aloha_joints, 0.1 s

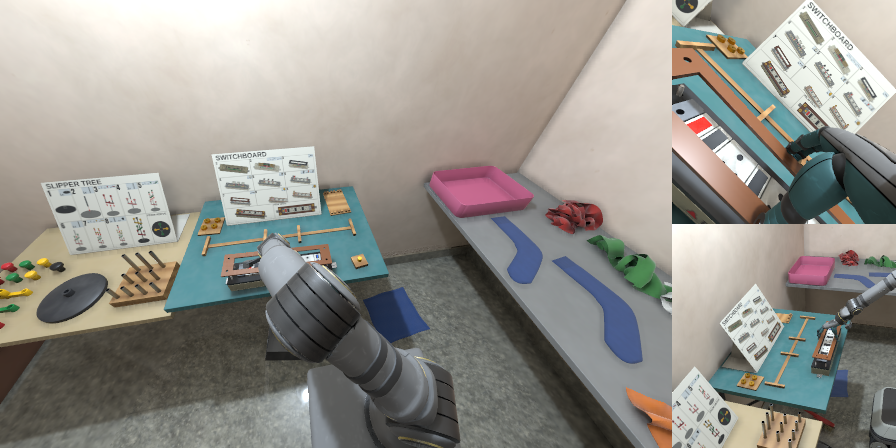R joints -68 35 -40 104 0 14 41, 508 256 89, 4 5 -100, 100 1 4, 81, tips 12 -10 104, 18 84 105, 3 85 105. Torso joints 518. Base. Head -10 44. Camera 21 145 695, 71 -13 -69, -17 -98 0
[-1.183, 0.604, -0.701, 1.814, -0.008, 0.250, 0.709, 1.00, 0.012, -0.010, 0.104, 0.018, 0.084, 0.105, 0.003, 0.085, 0.105, 0.518, 0.000, 0.000, 0.000, -0.173, 0.766]

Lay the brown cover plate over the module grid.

[-1.170, 0.614, -0.689, 1.802, -0.005, 0.261, 0.703, 0.83, 0.013, 0.002, 0.107, 0.017, 0.073, 0.107, 0.003, 0.082, 0.105, 0.518, 0.000, 0.000, 0.000, -0.173, 0.767]
